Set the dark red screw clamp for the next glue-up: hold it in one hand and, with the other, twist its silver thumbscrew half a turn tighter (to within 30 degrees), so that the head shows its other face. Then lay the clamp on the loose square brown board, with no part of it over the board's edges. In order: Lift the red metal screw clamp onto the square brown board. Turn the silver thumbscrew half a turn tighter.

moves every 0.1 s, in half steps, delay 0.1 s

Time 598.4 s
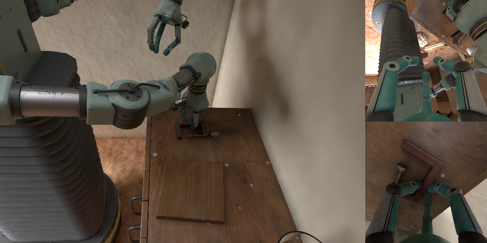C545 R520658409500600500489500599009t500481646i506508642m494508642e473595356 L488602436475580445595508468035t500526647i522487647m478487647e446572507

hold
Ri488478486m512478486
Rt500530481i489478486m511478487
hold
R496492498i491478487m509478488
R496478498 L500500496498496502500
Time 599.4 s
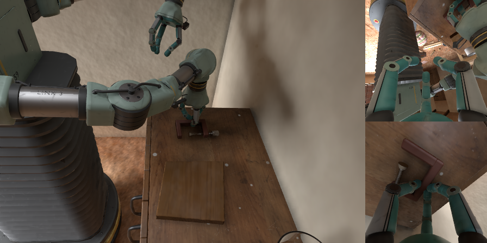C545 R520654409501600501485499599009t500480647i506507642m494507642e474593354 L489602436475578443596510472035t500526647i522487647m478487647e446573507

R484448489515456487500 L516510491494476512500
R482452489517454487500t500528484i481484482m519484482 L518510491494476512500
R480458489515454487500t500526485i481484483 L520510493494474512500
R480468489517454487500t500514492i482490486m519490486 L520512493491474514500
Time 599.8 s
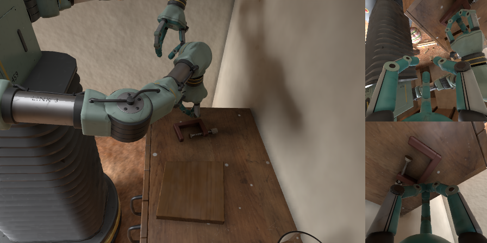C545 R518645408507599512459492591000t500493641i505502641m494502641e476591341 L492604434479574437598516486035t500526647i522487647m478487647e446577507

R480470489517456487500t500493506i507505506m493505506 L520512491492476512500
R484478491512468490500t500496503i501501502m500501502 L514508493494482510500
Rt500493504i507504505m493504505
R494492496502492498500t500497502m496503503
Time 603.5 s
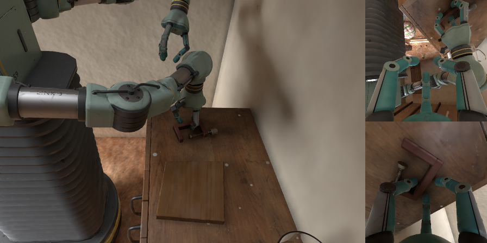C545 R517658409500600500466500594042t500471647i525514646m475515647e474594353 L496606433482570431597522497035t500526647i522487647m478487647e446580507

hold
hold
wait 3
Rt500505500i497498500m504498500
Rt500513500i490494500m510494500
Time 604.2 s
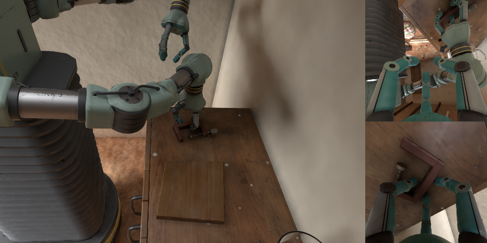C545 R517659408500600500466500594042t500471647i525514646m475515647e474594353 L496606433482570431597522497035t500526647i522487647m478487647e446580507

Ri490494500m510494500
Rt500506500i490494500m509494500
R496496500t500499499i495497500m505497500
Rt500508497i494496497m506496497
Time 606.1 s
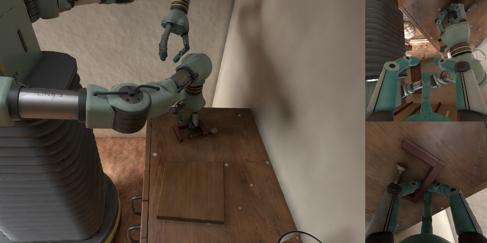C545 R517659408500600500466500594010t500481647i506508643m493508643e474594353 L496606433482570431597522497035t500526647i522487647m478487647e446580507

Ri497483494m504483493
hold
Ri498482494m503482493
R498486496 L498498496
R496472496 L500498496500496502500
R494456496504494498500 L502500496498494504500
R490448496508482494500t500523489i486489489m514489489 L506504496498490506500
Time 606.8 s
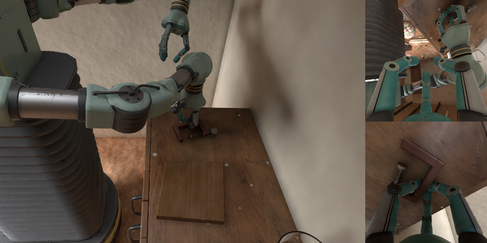C545 R517656408500600500466500594010t500479648i507507643m493507643e474593351 L496606433482570431597523498035t500526647i522487647m478487647e446581507

R486446493514470491500t500523488i487490489 L508506494496486506500
R484444491516462489500t500523489i488490490m513490490 L510506492496484508500
R484448489519458487500t500521489i490489492m511489491 L512506492496482508500
R484450489519456487500i490490492 L512506492496482508500
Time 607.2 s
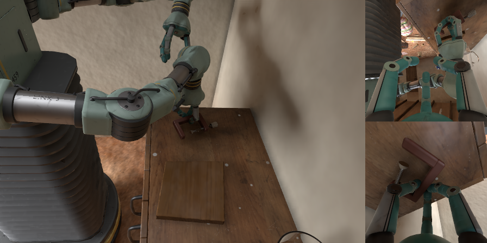C545 R516648408505599509449494586010t500480648i506508642m494508643e476591341 L498608432485568428596527505035t500526647i522487647m478487647e446583507

R482456489519456487500 L512506494496482508500
R478458489519456487500 L512506494496482508500
R476460489519456487500 L512508494496482508500
R477462487519456487500 L512508492494484508500
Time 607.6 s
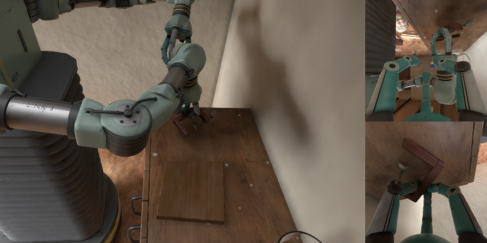C545 R514643407508598520431491572010t500480648i505508642m494507643e476590334 L501609432489566425594531513035t500526647i522487647m478487647e446584507

R475464485519458487500 L512508492494484508500
R475466485519458487500m511490491 L512506492494484508500
R471470485519456487500 L512506492496482508500
R469472485519456487500 L512506492496482508500
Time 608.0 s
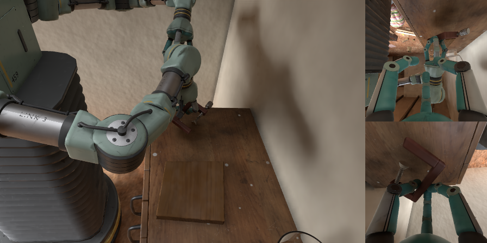C545 R509638405508594534414490550010t500480648i505508642m494507643e475592322 L504611430493562422591537521035t500526647i522487647m478487647e445588507

R467474483519456487500 L512508492496482510500
R467476483519456487500 L512508492496482510500
R465478481519456487500e484524453 L512506492496482508500
R463480480521456487500m512489491 L512506492496482508500
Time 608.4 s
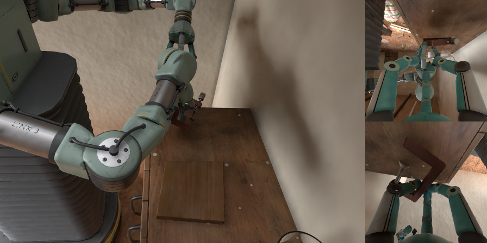C545 R504634403505589545404492526010t500480648i505508642m494507643e473594313 L506612430498560420586542529035t500526647i522487647m478487647e445590507

R463482480521458487500 L512506492496482508500
R463484480519460487500 L512506492496484508500
R467486483516464489500 L510504494496486508500
R471490487512472490500i490489492 L506504494496488506500
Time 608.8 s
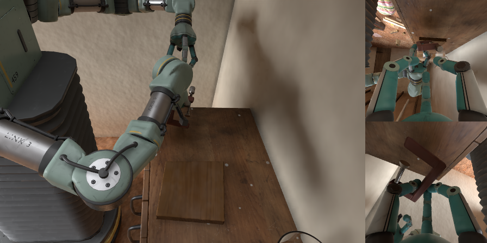C545 R498632401499584554400497503010t500480648i505508642m494507643e470598306 L509614429503558419581546536035t500526647i522487647m478487647e444592507

R480492489508482492500 L504502496
L500500498
R494494496
R496494498502498498500
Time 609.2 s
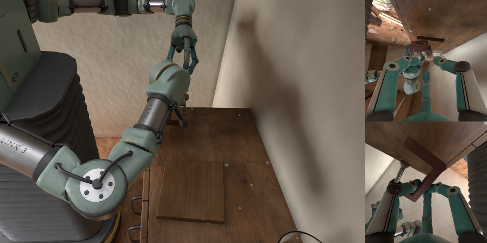C545 R496632400497582557400500495010t500480648i505508642m494507643e468599304 L510614428504557418579548538035t500526647i522487647m478487647e444593507

hold
hold
L498502494t500498500i499500500m501500500
L500510492498502500500t500494498i495503498m505503498
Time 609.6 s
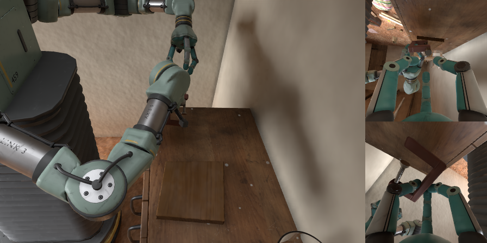C545 R496632400497582557400500494010t500480648i505508642m494507643e468600304 L510614428504557418579548538035t500526647i522487647m478487647e444593507

L505520484496504502500t500497500i498501500m502501500
L507528478494506504500t500495498i494504498m506504498
L507534470494506506500t500501501i501500501m499500501
L505536464492506504500
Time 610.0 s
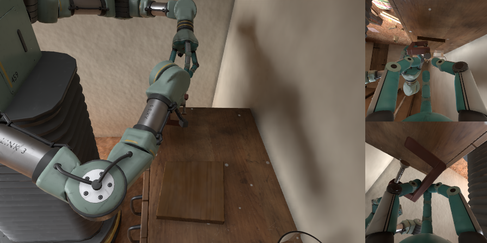C545 R496632400497582557400500494010t500480648i505508642m494507643e468600304 L511619426501555416579551534024t500521646i517490646m483490646e446596504

L504534462494506504500t500502501
L502530462
L499524468
L497516474
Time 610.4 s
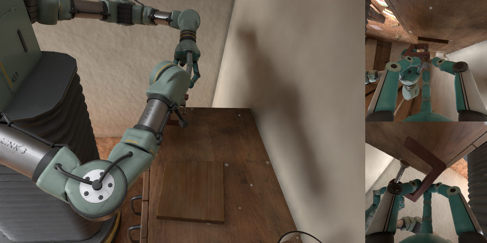C545 R496632400497582557400500494010t500480648i505508642m494507643e468600304 L512624420498553415579553531029t500523647i520489647m480489647e448599500

L497506484
hold
hold
hold
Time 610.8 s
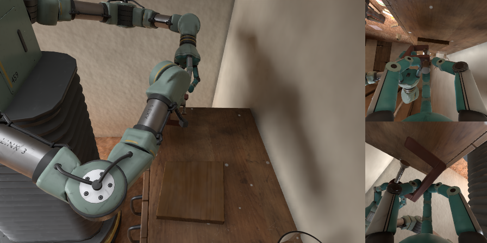C545 R496632400497582557400500494010t500480648i505508642m494507643e468600304 L512625418498553415579553531029t500523647i520489647m480489647e449600498

Lt500495500i496502500m504502500
Lt500494500
Lt500494500i495503500m505503500
Lt500495500i495503500m505503500
Lt500496500i495503500m505503500
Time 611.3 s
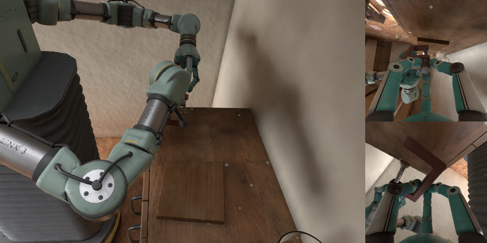C545 R496632400497582557400500494010t500480648i505508642m494507643e468600304 L512625418498553415579553531017t500516647i515491647m485491647e449600498

Lt500494497i492504496m508504496
Lt500487493i485509490m515509490
Lt500486492i483510489m517509489
Lt500489494i486508491m514508491
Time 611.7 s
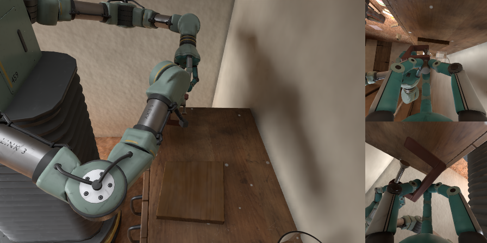C545 R496632400497582558400500494010t500480648i505508642m494507643e468600304 L512625418498553415579553531013t500513646i513492646m487493646e449600498

Lt500488494i484509491m515509491
Li483510490m516509490
Lt500487493i482510489m517510489
hold
L498498500498506490500
L498496498499518470500
L498496498498534442500
L498496498499552414500
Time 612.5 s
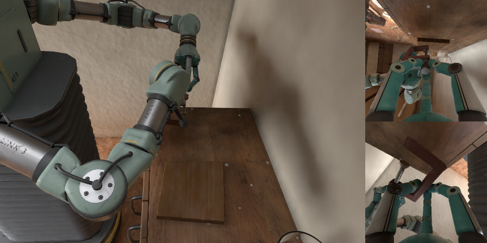C545 R496632400497582558400500494010t500480648i505508642m494507643e468600304 L512625418498552415587542524013t500513646i512491646m486493646e449601498

L496496498498566394500i484512489m519509489
L496494498499574382500m521507488
Rt500521489 L496494498499576376500i486514490
L496496498497576374500
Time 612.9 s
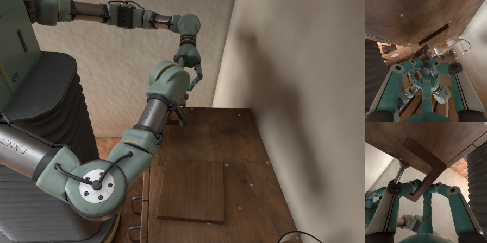C545 R496632400497582558400500494010t500480648i505508642m494507643e468600304 L512625418498553415598483487013t500513646i511490646m485494646e449601498

L496496498497576374500
Ri490489491 L496496498497578376500i487515489m522506488
L494496498499578376500
L494496498499576376500
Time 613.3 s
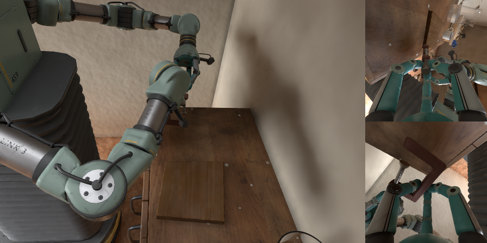C545 R496632400497582557400500494010t500480647i505508642m494508643e468600304 L512625417498552415551427454013t500513646i511491646m485494646e449602498

L494498498499576374500
Ri489489491m512489490 L494498498497576374500
Rt500522489 L494498500497578374500t499486492i486515489m523506487
Ri489488491 L496498500497578376500
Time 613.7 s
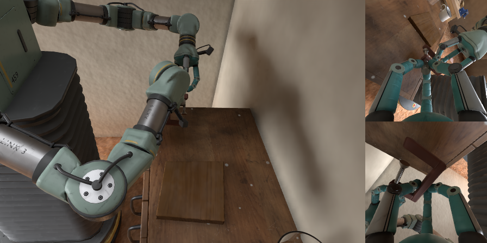C545 R496632400497582557400500494010t500480647i505508642m494508643e468600304 L511625417498552415473418450013t500513646i512492646m486493646e449603498

L496498500499570386500
L496498498500558404500t499485492i484515488
L496498498499542430500t499484492i483515488m523508487
Li482514487
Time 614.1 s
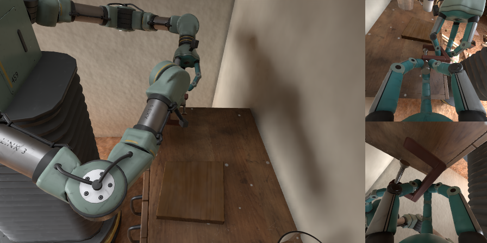C545 R496632400497582557400500494010t500481647i505508642m494508643e468600304 L511625417498552415419449470012t500513646i513493646m487492646e448604498

Rt500521489 L496496500501512482500
Lt499485492m522508487
Ri489489491 Lt499485492i483513488m521508487
hold
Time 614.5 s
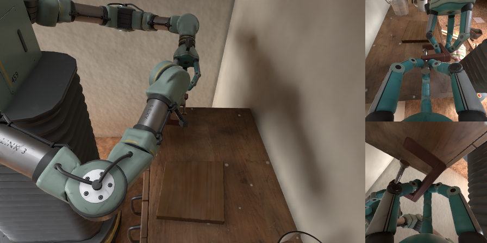C545 R496632400497582557400500494010t500480647i505508642m494508643e468600304 L511625417498553415414456474012t500513646i513493646m487492646e449604497

Lt500489495i487510492m516506492
Lt500496499i495504498m506502498
Ri489488491 Lt500501500i501500500m499500500
Lt500502500i502499500m498499500
L498498498t500503499i502499499m498498499
Rt500522489 Lt500504499i503498499m497498499
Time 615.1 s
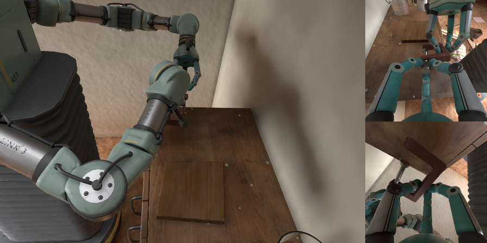C545 R496632400497582557400500494010t500480647i505508642m494508643e468600304 L511625417498553415414456474017t500516646i515492646m485491646e449604498

Lt500512500i510494500m490494500
Lt500513501i510494501m490494501
hold
hold
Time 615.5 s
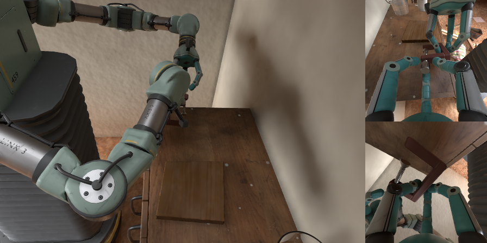C545 R496632400497582557400500494010t500480648i505508642m494508643e468600304 L511625417498553415414456474039t500528647i524487646m476486646e449604497

Lm498499500
Rt500521489 Li501499500
L496496502
L495488514
R498494496500500498500 L497476532
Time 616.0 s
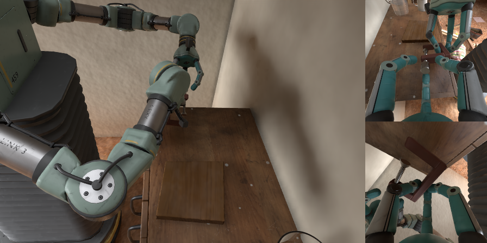C545 R496632400497582557400500494010t500480648i505508642m494508643e468600304 L511625418498553415414456474044t500530647i526485647m474485646e449604498

R499496486498500498500 L498458560
R503496470496500498500 L499444584
R508500444492500496500 L498434600
R513502422488500496500 L498430602
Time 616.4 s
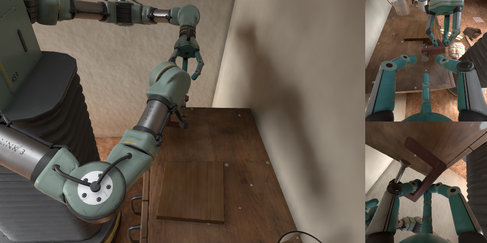C545 R497632397497583556400500494010t500480648i505508642m494508643e468599303 L511619427498553415414456474044t500530647i526485647m474485646e447600501

R518506405484500493500 L498440588
R520506395482500493500 L497454566
R522508391480500493500 L496472538
R522510391480500495500
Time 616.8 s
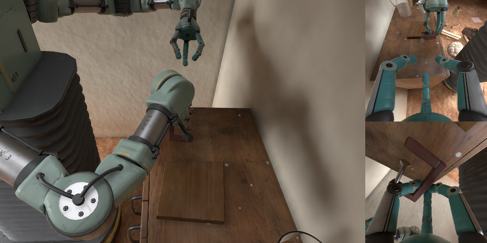C545 R500634382499587549400503494010t500480648i505508642m494508643e465596295 L511611441498553415414456474044t500530647i526485647m474485646e445593506

R520512391478500493500
R520514391476500493500 L498496500
R520518391474500493500
R520522393472500491500
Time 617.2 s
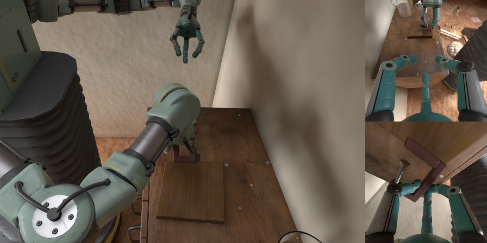C545 R504638362502593536400505493010t500480648i505508642m494508643e460590285 L512610443498553415414456474044t500530647i526485647m474485646e444591507

R520526395470500491500
R520532399466500491500
R518536411464502491500
R513538426466502491500
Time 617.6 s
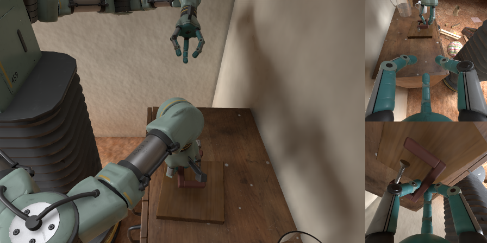C545 R508644345506598519401508492010t500480648i505508642m494508643e458587280 L512610443498553415414456474044t500530647i526485647m474485646e444591507

R510536446474500491500
R506530462482500493500
R503518478
R498506490
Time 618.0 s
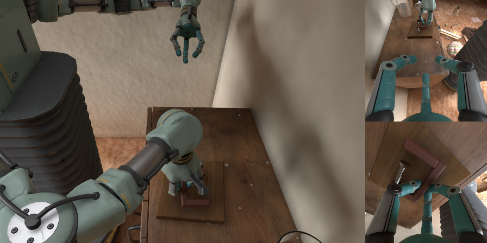C545 R510650337509599507401510492010t500480648i505508642m494508643e457587280 L512610443498553415414456474044t500530647i526485647m474485646e444591507

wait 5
R498494502
hold
hold
R500496502
